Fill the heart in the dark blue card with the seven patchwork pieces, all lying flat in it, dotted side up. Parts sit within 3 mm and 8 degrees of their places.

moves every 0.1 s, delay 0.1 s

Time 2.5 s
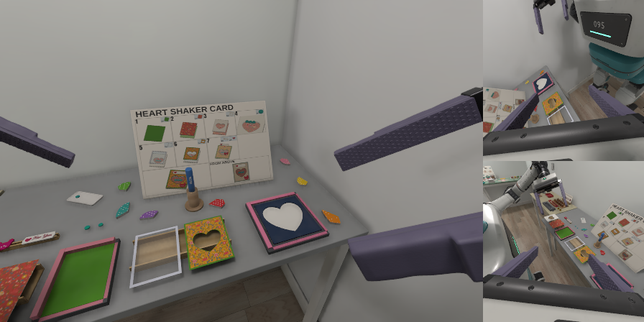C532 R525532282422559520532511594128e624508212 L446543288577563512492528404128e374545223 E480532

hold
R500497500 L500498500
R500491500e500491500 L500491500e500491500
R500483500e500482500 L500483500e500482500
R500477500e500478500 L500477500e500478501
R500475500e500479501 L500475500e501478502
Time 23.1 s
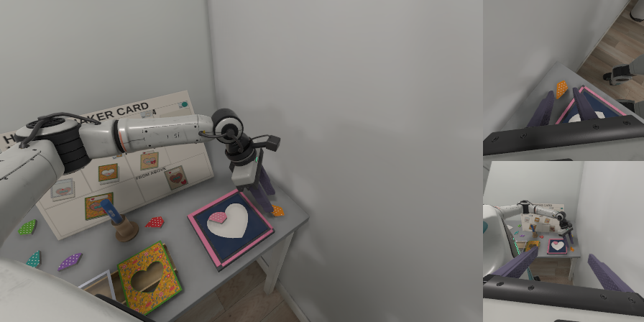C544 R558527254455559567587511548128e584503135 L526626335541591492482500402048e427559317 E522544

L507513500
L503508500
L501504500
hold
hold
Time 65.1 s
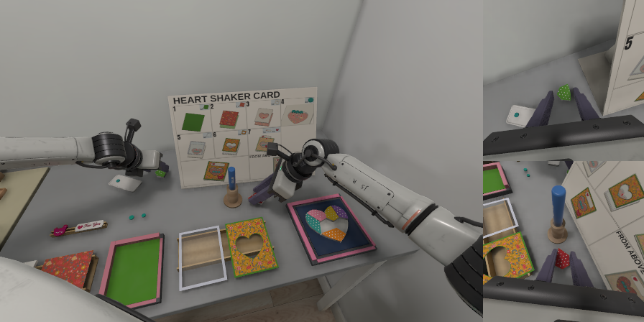C544 R513634346450585519535500593032e581569267 L431631373501582557600500498050e381542288 E522544

hold
R503485498500496500500
R508470495500492500500
R515470491500489500500
R523480487500488500500
R532490483500486500500
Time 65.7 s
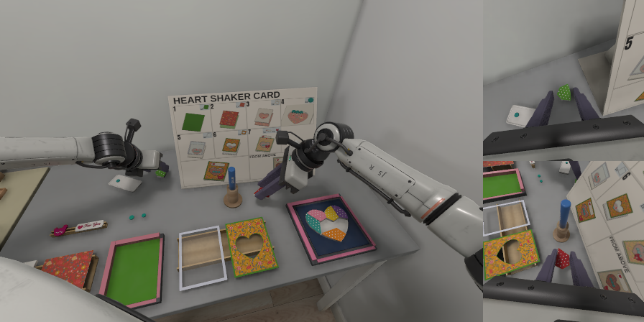C544 R519623342448585512521500598032e587564267 L431631373501582557600500498050e381542288 E522544

R540497480500484500500
R543500478499482500500
R545501476499482500500
R545500476500482500500
R545501477500482500500
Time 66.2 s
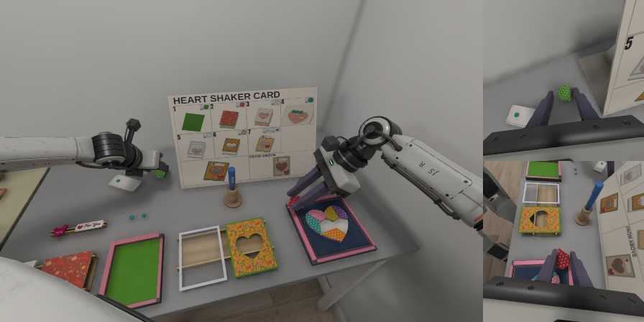C544 R543622330447585494488499599032e598562261 L431631373501582557600500498050e381542288 E522544

R541504479499483500500
R535508482499485500500
R524513487499489500500
R514516492500493499500
R505514496500496499500
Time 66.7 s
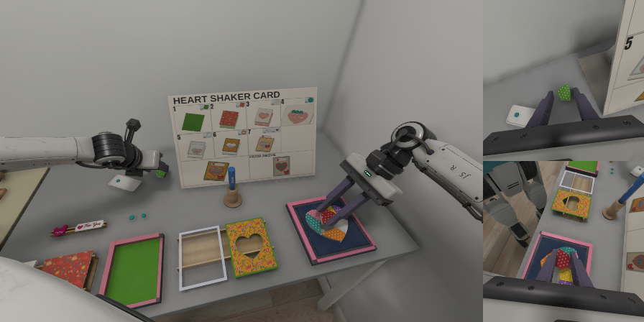C544 R559627321450584481465500594032e600562260 L431631373501582557600500498050e381542288 E522544

R502509499
hold
R500501501
hold
hold
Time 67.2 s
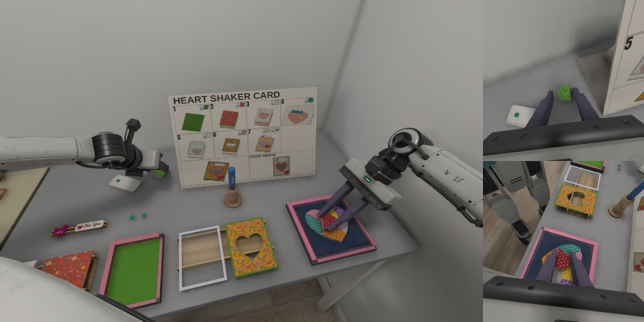C544 R560630321450585481464500593032e600563260 L431631373501582557600500498050e381542288 E522544

R500502499 L500506503500498500500
R499503498 L499512507500497500500
R500505498 L499514508500498500500e509502512
R500505499500500500504 L500512507500499500487
R500504500 L500507506
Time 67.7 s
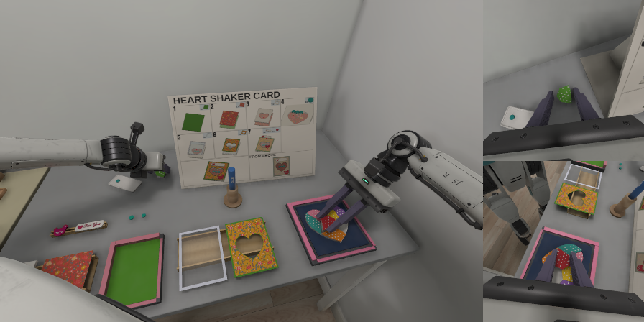C544 R560632321450585481464500593032e600564259 L430636376499582557600500501050e384543292 E522544

L500505503
R500501500
hold
hold
hold
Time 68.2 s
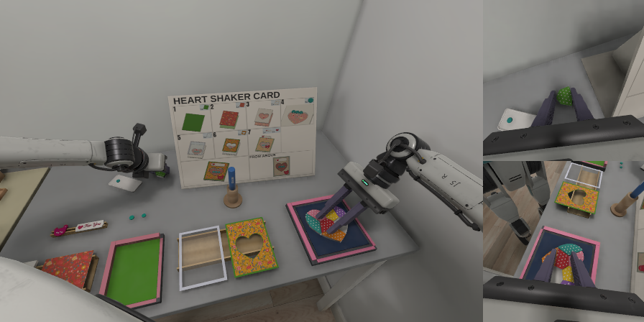C544 R560632321450585481464500593036e599564260 L430637377499582557600500501038e385544293 E522544

hold
R500493499 L501494499
R499486496500501500500 L501484498
R497481490500505500500 L499470491499500500500
R496480484499510500520 L498461482497500500500
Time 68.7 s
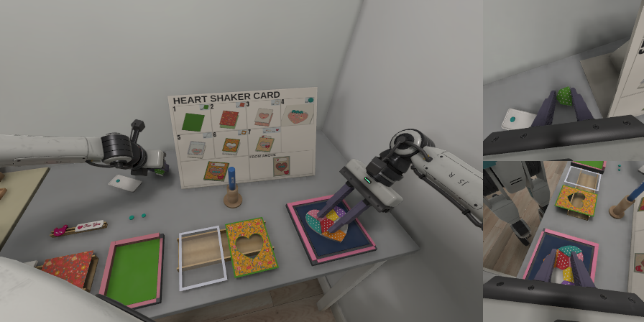C544 R559627318450585483467500594036e604563256 L430630375499582557600500501038e382542289 E522544

R495483480500514501500 L501460477496501500500
R493487477500517501500 L506463477496502500500
R493490475499518501500 L520467478496503500500
R493492475499518501500 L535471480496503500500
R493494475500518501500 L545478486495503501500
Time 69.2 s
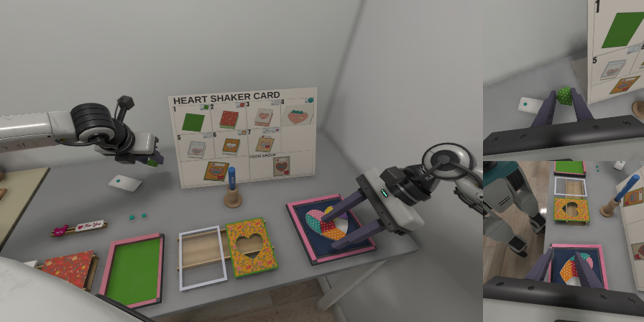C544 R556620306447585499498500600056e620564237 L439610363502586551600500497038e379539284 E522544

R494496474500518502500e511499479 L551484493495503500500e524492535
R495496473500518502500 L553489500496503500500
R497495473501519502500 L553491505498503500500
R500494473500519501500 L554495507498503500500
R502494473499518501500 L554497509498503500500
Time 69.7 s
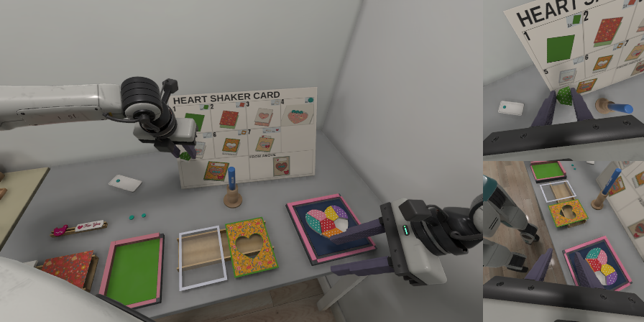C544 R554617291449584519534499594056e629562216 L468604363504589545600500491038e396535305 E522544

R506494474500518501500 L554499509499503500500e545494530
R510494476500518501500 L555500508499503500500
R517494480500518501500 L555501505500503500500
R523494486500518501500 L554504502500504499500
R527494491500518501500 L553507498501504499500
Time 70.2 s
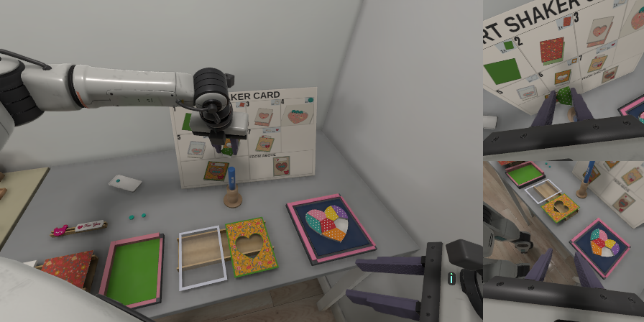C544 R562614280458583536564499577056e633553194 L498605366506590543599500486038e422534318 E522544

R529494494500518501500 L554508494501504499500
R531495497500518501500 L553510489502505499500e543503507
R532495499500518500500e497482477 L551512486502505499500
R532495499500518500500 L550513482502505499500
R532495500500518500500 L548513479503506499500
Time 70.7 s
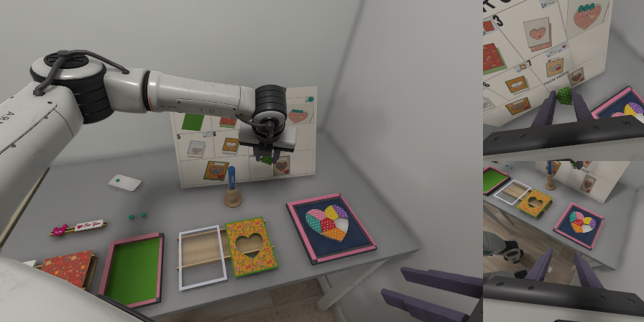C544 R579611278472583549587500550056e632542179 L527611360510589544597500477038e447537322 E522544

R532496501500518500500 L546514476503506499500
R532496501501518500500 L546513474503506499500
R532496501501518500500 L545512470503506499500
R532496501500518500500 L544510468503506498500
R528496502500515500500 L542510467504507498500
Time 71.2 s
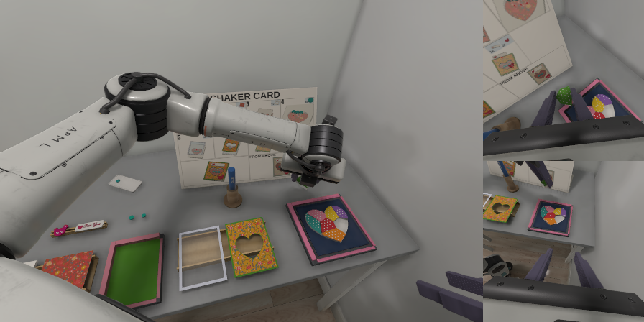C544 R597608278490582556599500517056e630536173 L552618345517586548594500466038e468543319 E522544

R523496501501511500500 L540510465504507498500
R516497501501506500500 L537513465503507498500
R510499500500503499500 L533516466503507498500
L524518473503505498500
R501500500500500500500 L515517482502503499500
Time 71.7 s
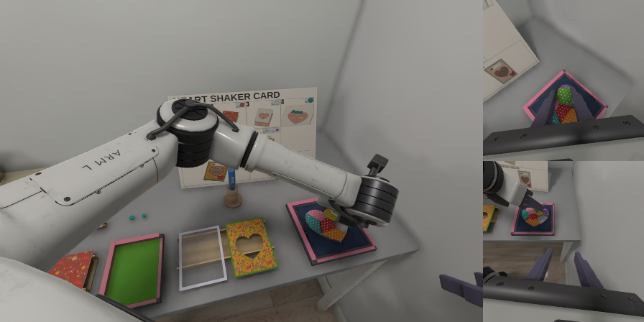C544 R604607279497582557600500505056e629534171 L571626327525582551590500455038e484549311 E522544

L507514490501502499500
L502510496
L500505499
hold
hold
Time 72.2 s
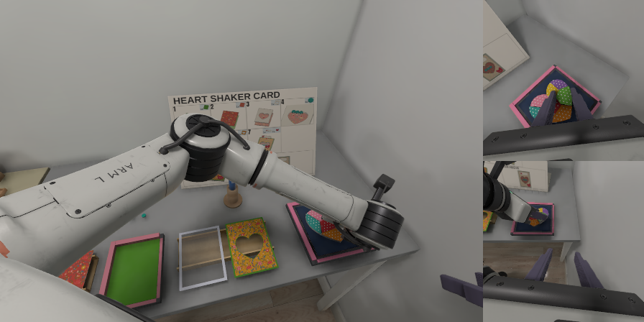C544 R604607279497582557600500506056e629534171 L573630324527582551589500454038e486552309 E522544

L501501501
L501503501499500501500
L501503500
L500502500500500500505
L499502500
hold
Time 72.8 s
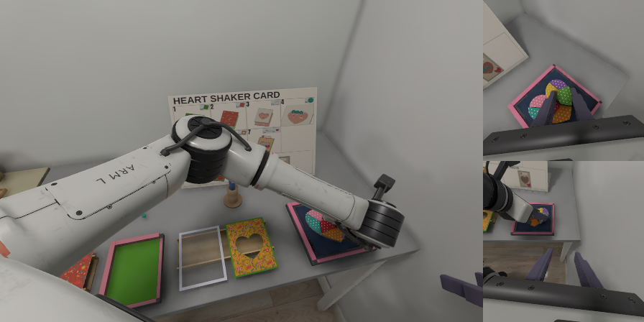C544 R604607279497582557600500506056e629534171 L574631324526582551589500454041e487553308 E522544

hold
hold
hold
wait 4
L500493500
L500484500500501500500e498487504
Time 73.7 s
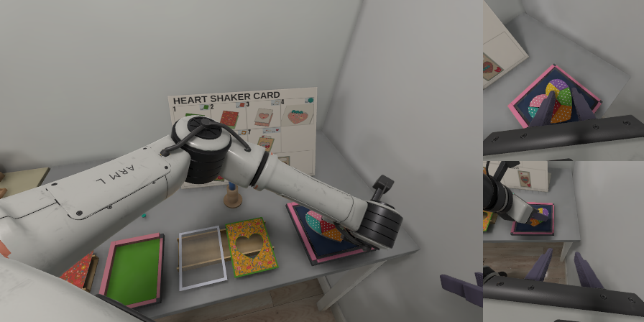C544 R604607279497582557600500506056e629534171 L573631324526582551589500454043e486552309 E522544

L498474500500505500500
L496465500500510500540
L494459501500515500540
L493456500500517500540
L492456500500518500540
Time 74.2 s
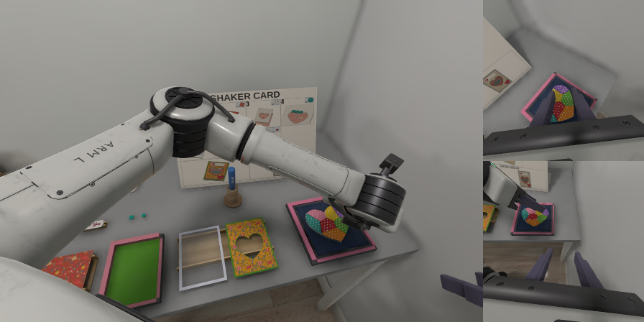C544 R604607279497582557600500506056e629534171 L571613324535582545579500439043e476539316 E522544

R500500500 L492459500500517500540
L493467500500513500540
L495475500500509500529
L497484501499505501500e492487501
L498491501e497491500
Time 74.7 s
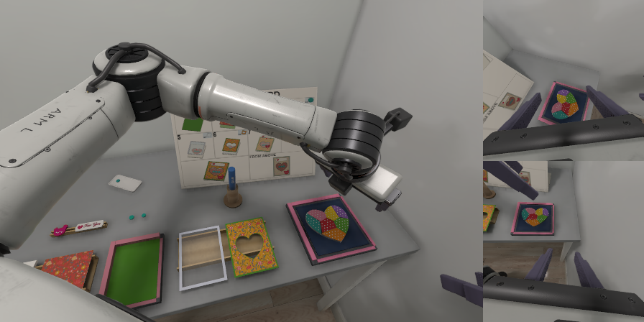C544 R604607279497582557600500506056e629534171 L568594324546582535561500421115e465530319 E522544

L499497500500500500500
hold
hold
hold
hold
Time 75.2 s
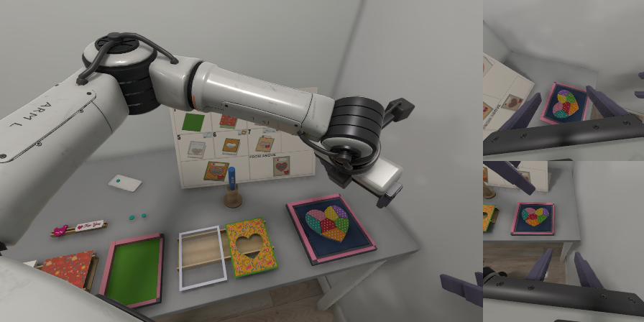C544 R604607279497582557600500506056e629534171 L567593324546582535561500421115e464529319 E522544

hold
hold
hold
hold
hold
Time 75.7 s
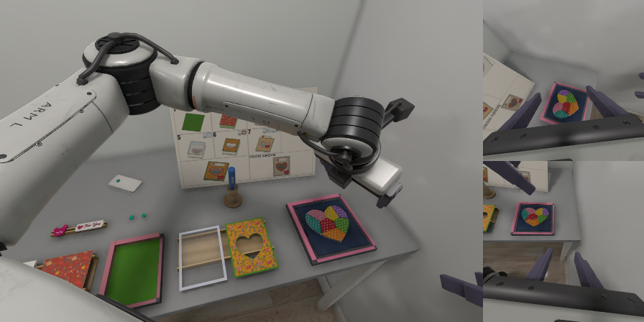C544 R604607279497582557600500506056e629534171 L567593324546582535561500421115e464529319 E522544

hold
hold
hold
hold
hold
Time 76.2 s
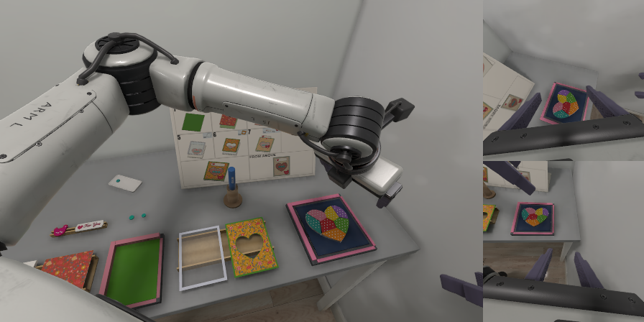C544 R604607279497582557600500506056e629534171 L567593324546582535561500421115e464529319 E522544

done
